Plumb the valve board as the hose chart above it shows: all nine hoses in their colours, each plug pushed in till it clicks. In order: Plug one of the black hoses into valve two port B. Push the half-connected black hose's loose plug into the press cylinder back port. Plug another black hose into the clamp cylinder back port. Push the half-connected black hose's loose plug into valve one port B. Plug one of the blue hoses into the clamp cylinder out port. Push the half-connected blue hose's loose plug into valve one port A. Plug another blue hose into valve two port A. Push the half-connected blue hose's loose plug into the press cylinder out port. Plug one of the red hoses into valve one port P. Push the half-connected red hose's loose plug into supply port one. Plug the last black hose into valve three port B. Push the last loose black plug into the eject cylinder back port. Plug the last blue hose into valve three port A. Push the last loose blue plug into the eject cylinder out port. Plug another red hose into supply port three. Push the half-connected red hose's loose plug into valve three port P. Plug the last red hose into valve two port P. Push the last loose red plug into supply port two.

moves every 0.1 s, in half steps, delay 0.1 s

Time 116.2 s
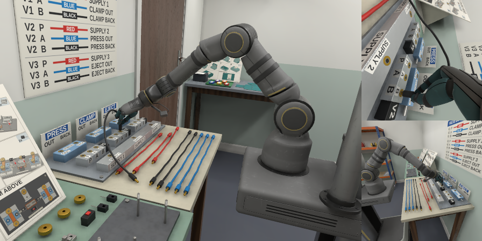C518 R450582486451578539428489432000t514531605i514545606m505537557e542502450

R504532502
hold
hold
hold
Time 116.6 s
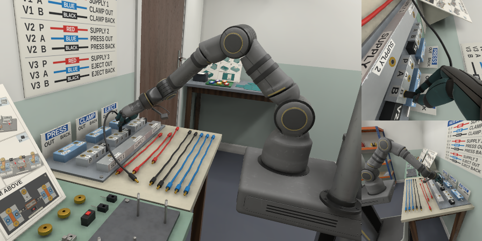C518 R450584485451578539428489432000t510532605i514547606m505537558e542503451

R499518506
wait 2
R499510506
R499504506
R499498506
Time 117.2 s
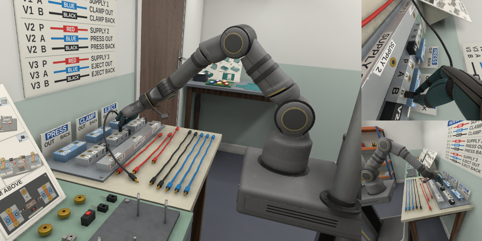C518 R451584485451578539428488432000t510532605i514547606m505537558e542503451

R499494506
R499494506
R500494504
Rt502506498i501493497m500500501
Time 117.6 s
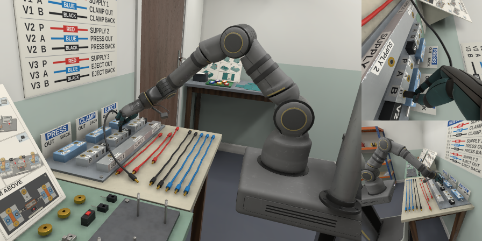C518 R450584486452579538428489432000t511532605i514546606m505537558e542502450

R506492503t501498499i499502499m500500503
R527470495496498496500t501492499i498508499m500500504
R546448480489496489500t500491500i498509499
R553436451474492475500t500493500i499508499
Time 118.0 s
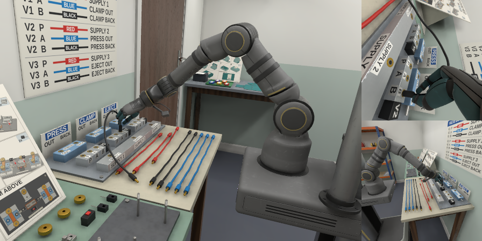C518 R452581485452579538428489432003t513528604i513551606m505537561e543501450

R546442424461490462500i500504500m500500501
R532458403454488451500i500501500
R520472393451488445500
R511482389449488443500i500499500
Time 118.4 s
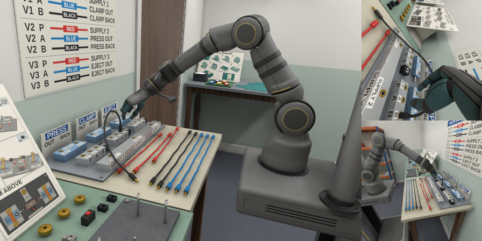C518 R459573473467593518430489430010t513524604i513556605m505537562e549496446

R507490388447486443500e455532488
R503496388447486445500
R503500390447486445500
R502508392447486445500
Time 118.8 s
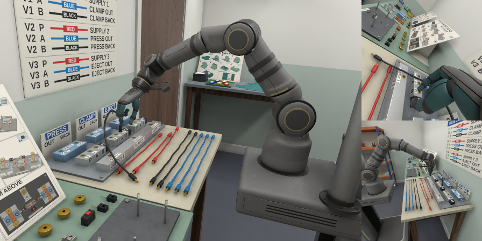C518 R461572453496599489432489428010t513523604i513555605m505537562e543499444

R504514394447486447500
R508528396447486447500
R511544403449486449500
R514570417458490458500
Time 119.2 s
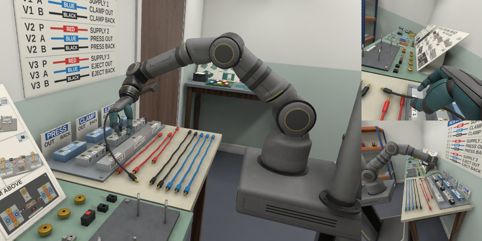C518 R463574435527588462434488426010t513523604i513555605m505537562e534509445

R516590433467492469500
R514590455480496480500
R513574473
R507546487
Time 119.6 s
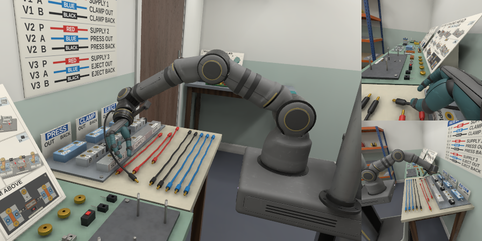C518 R465587424543574449435486425010t513523604i513555605m505537562e526521446

R505524494
hold
hold
hold
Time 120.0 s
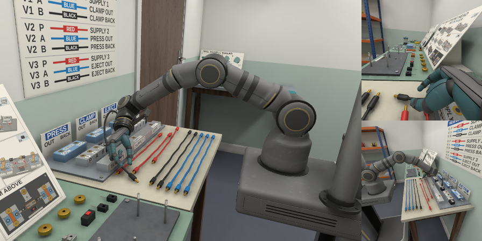C518 R466591423544573448435486425010t513523604i513555605m505537562e525524446

hold
R507510489516500502500e505480472
R512520475530498503500t501505499i501495499m500500499
R515526471530498503500t500501500i500498500m499500500
R516526477t500503500i500497500m500500499
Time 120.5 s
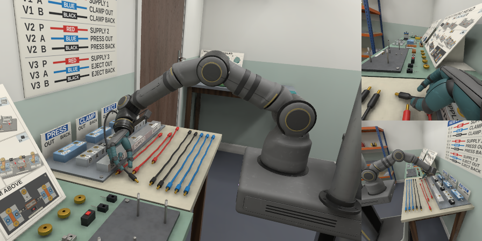C518 R467593421544578455435493424007t513525604i513553605m505537562e525522443

R513522487t501509498i501492498m500500498
R509516493t500503500i500497500m500500501
Rt500502501i500498501m500500501
R502504498t499500501i499499501
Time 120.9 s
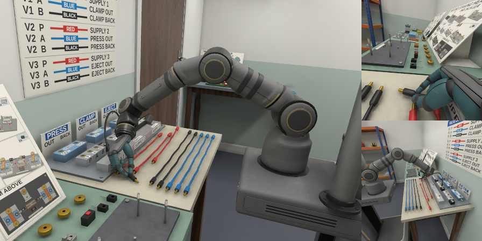C518 R469597419543581460436497424000t513530603i514549605m505536562e526519439

Rt499502501i500496501
Rt500504500i501495500
Rt500504500i501494499
Rt500506500i501492498
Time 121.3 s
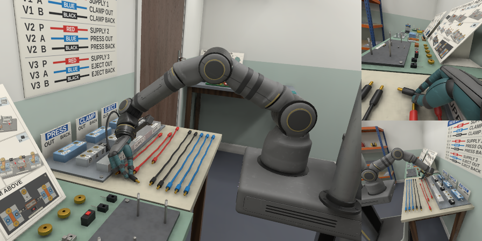C518 R469597418543581460436497424000t513531605i514547606m505537562e526520439

Ri501495499
Rt500507499i501497499
Rt500509497i501490497
Rt501512496i502485495m500500497
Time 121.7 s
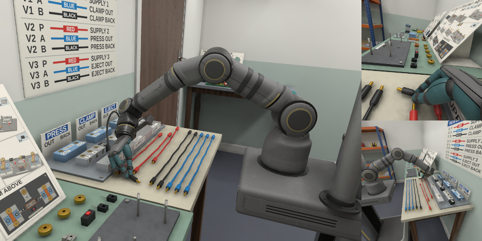C518 R469597419543581460436497424000t513532606i514547606m505537562e526520439

R500502500
Rt501513496
Rm500500497
R500500502t501515495i503484494
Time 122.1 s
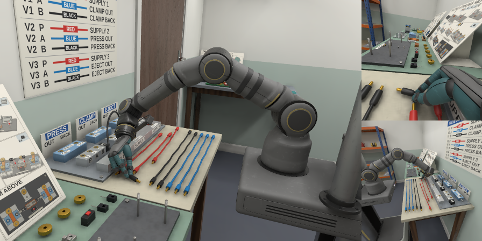C518 R469597418543581460436497424000t513532606i514546606m505537559e526520439

R500494502t501517494i503482493m500500497
R500482502500500502500t502519493i504481492m500500497
R498448504502500504500t501517494i503483493
R491414509507500511500t501512496i502487495m500500498
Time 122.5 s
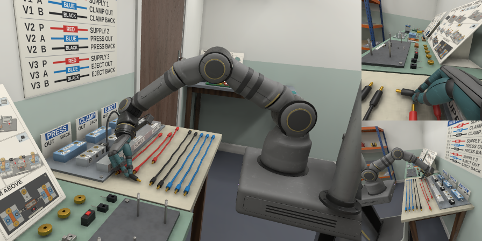C518 R469596419543581460436497424000t513533605i513546606m505537556e526519439

R472390523516498526500t501512496m500500498
R452386540526496543500m500501498
R433404554533494555500
R421430565538494564500
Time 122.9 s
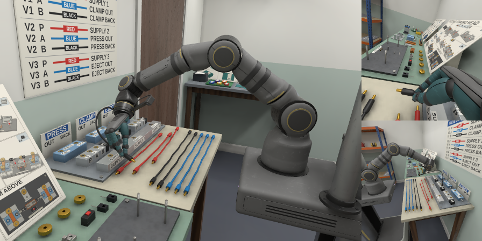C518 R463580423530590469437494422000t513533605i514547606m505537553e531511438

R413456568540492566500
R409474572540492568500t501512496i503484495e504494498
R407486571542494568500t501514495i503483494
R407494571542494568500t501516493i502481492
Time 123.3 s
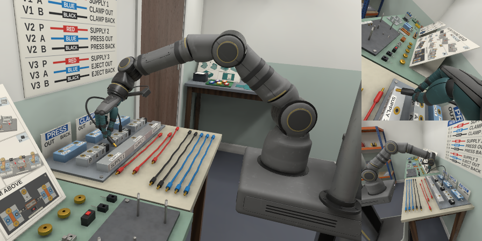C518 R449573434496599490444490418000t515533605i517546607m505538553e534508439

R407500569542494568500t498514495i497484494
R409504570542494568500t498511497i497489496m500500502
R411506568541494570500t500512496i501487495m500499503
R417506564540494566500t501513496i502486495
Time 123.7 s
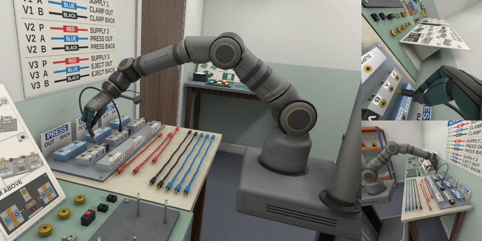C518 R432573446460591511451489414000t512533605i514546606m505538554e533509440

R439516548531496549500t502514495i503485494
R461524530519498532500t502514495i503484494
R483524514t502516494i503483493
R493514507i500481492m500500499
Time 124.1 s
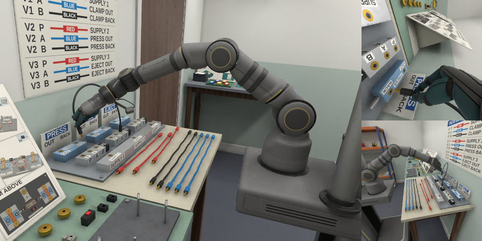C518 R422575454438575524456491411000t515533605i518546607m505537556e531513445

Rt499514495i499484494m500501498
Rt501511496i502486495
Rm500501498
hold
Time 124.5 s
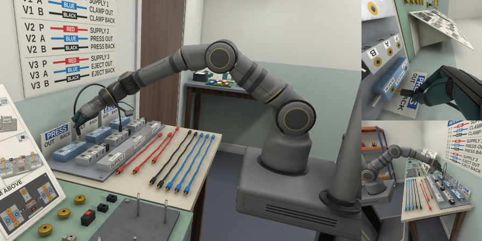C518 R422576454436573524456491411000t513532605i516545606m505538554e531513446

hold
hold
hold
hold
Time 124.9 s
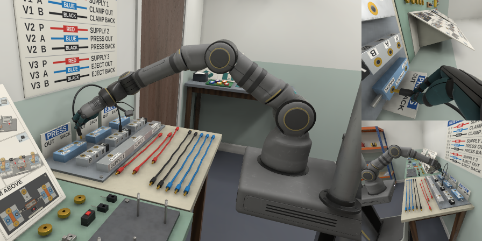C518 R422576454436573524456491411000t515531606i518544606m505538553e531513446

hold
R500498502497500508500
R500496502494500516500
R500494502492502523500
R500494502492500525500
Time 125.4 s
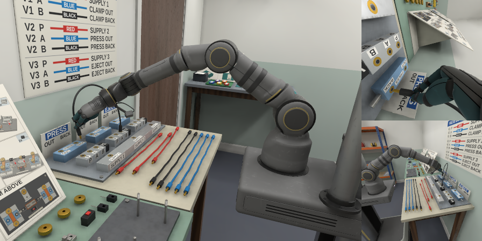C518 R421576454434571523456489411000t515531606i518544606m505538553e531513447

R502496502492500519500
hold
hold
R500498500
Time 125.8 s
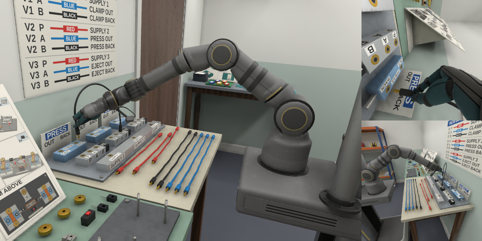C518 R421575454426565521458480412000t515531606i518544606m505538553e532513450

hold
hold
R498510500
R496520498
R494524497
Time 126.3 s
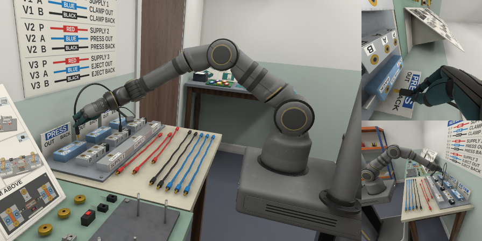C518 R421575454426564520458480412000t515531606i518544606m505538553e532513451

R494518499
R492512499
R492510499
R490510499
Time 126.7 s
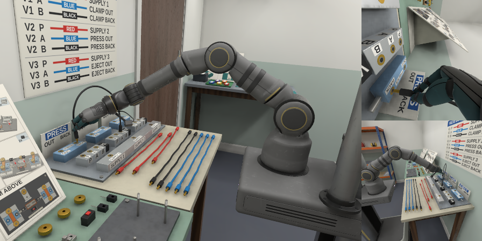C518 R420579454426564520458480412000t515531606i518544606m505538553e531515451

R490508499
R494506499
R500506500
hold
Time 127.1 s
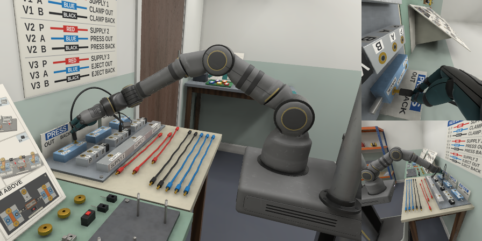C518 R418580453426564520458480412000t514531606i518544606m505538553e530517451

hold
R502502502t499511496i498490496
Rm500499502
Rt500512496i499489496
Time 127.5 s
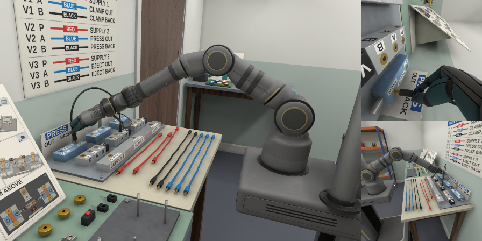C518 R419580453426564520458480412000t514531605i517544606m505538553e530517451

Rt501514496i501489496
Rm500500499
hold
hold
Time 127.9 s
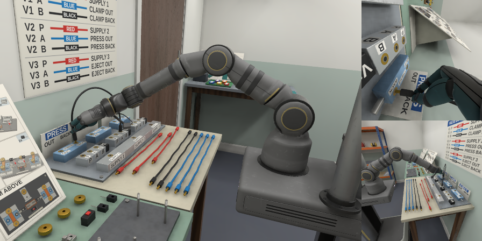C518 R419580453426564520458480412000t513532605i516544606m505537555e530517451

Rt500515495i500486495m500501499
R502510500498500498500t501518493i501483493e493504485
R510536501494502495500t501520493i501481492e479514450
R512534503496502500500t502520492i502480491e465526404
R506510505499500508500t503521492i504479491e466530394
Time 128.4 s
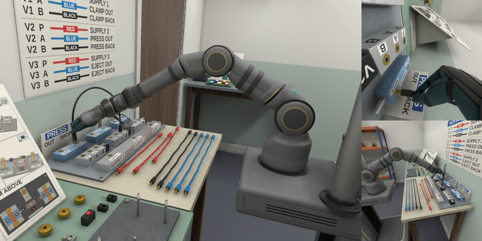C518 R419582453427565520458479412000t512532605i514545606m505538553e529517449

R497504506501500510500e478528419
R494506503t503518493i503481492
R498512504502500504500t503518493i504481492m500500501
R502518504t503519492i504480491
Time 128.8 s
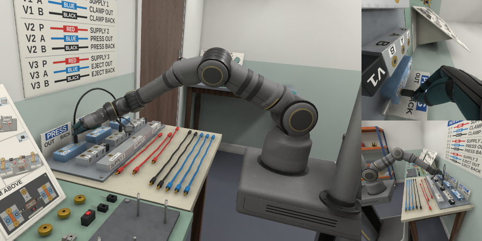C518 R420583454424562519458477412000t512534605i514544606m505538553e525521436

R502524502t503520491i504479490
R502526502t503521491i504478490
R500524502m500500499
hold
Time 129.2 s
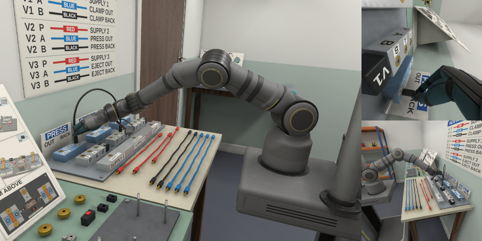C518 R420584454423561520459477412000t511535605i514545606m505538554e525522435

hold
hold
hold
R498514502
R498506502
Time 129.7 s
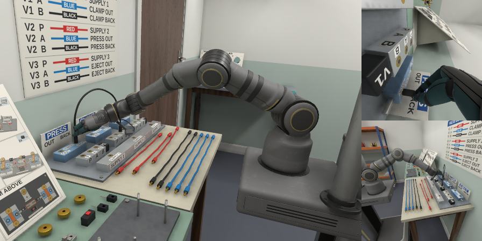C518 R420584454423561520459476412000t511535605i514545606m505538553e524522435

R498498504
R500494504
R500492504
hold
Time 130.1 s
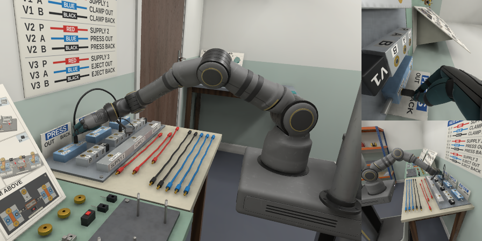C518 R420583454424562520459477412000t512535605i514545606m505538553e525521435

Rt502513495i502485494m500499502
R506492503t502499498i500499498m500498506
R529470509502496496500t500490500i498510500m500500507
R557448512507490489500t499489499i495512499m500501506
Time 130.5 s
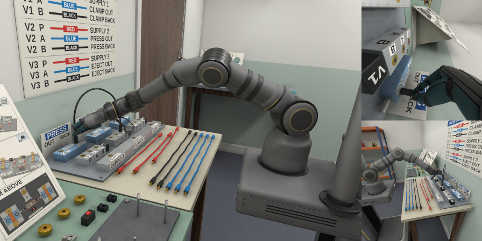C518 R420583454424562520458477412000t513533604i517547606m505536557e525521435

R587426514514478475500t500490500i496509498m500500505
R605428512522468462500t500495500
R611442515527460452500i499500500m500500501e540446486
R613456517529458447500t500501501e529464487
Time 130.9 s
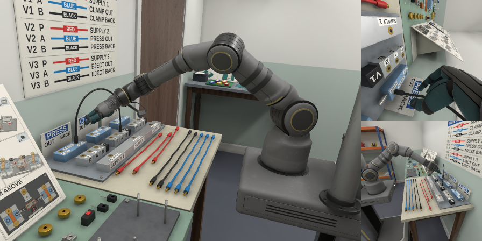C518 R434573456430570516468490406011t513523604i512557604m505537563e531511434

R611468521530456443500t500501500e517480490
R608476523532456441500
R608482528532456441500m500500501
R607486532532454441500
